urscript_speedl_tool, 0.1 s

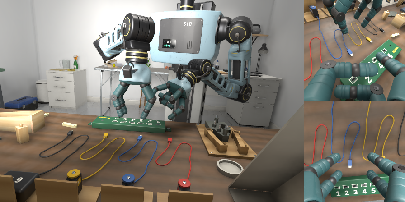R -40 172 482, -1 100 -10, -99 0 15, 46, tips 19 -31 131, 19 31 131, -19 31 131, -19 -31 132. L 38 182 574, -65 57 -51, -70 -17 70, 8, tips 19 45 131, 19 20 93, -19 -44 131, -19 -20 93. Base. Camera 1002, 2 27 96, 100 -6 0

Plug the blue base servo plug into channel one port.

speedl(in_tool([-0.005, -0.020, 0.036, 0.00, 0.00, 0.00]), a=5) # right
rq_move(149) # right
set_thumb([0.000, 0.000, 0.000]) # right
set_index([0.000, 0.000, 0.000]) # right
set_middle([0.000, 0.000, 0.000]) # right
set_ring([0.000, 0.000, 0.000]) # right
speedl(in_tool([-0.003, 0.032, 0.031, 0.18, 0.02, -0.11]), a=5) # left
rq_move(236) # left
set_thumb([0.000, 0.000, 0.000]) # left
set_index([0.000, 0.000, 0.000]) # left
set_middle([0.000, 0.000, 0.000]) # left
set_ring([0.000, 0.000, 0.000]) # left
set_base([0.000, 0.000, 0.00])
